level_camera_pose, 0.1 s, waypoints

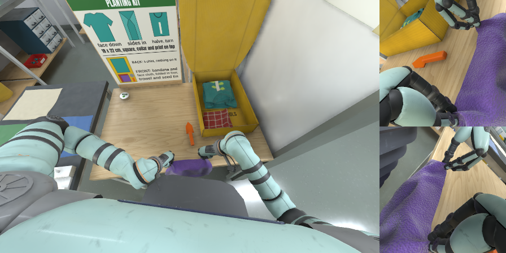R 64 599 184, 1 100 0, -98 1 19, 0, tips 11 34 105, 18 40 105, 3 40 104. L -94 593 157, 1 100 0, -50 0 -86, 0, tips 12 -31 105, 18 -43 106, 4 -42 105. Base. Head 7 55. Camera 1411, -1 86 51, 100 1 0
R516650296501600500402501519000t500500500i500500500m500500500 L477648289501600500450500414000t500500500i500500500m500500500 B500500500 E500500

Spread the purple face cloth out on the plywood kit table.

R509650296500600500401500516000t503511496i498492496m500499499 L470648289500600499451500413000t501488496i499509497m500503499
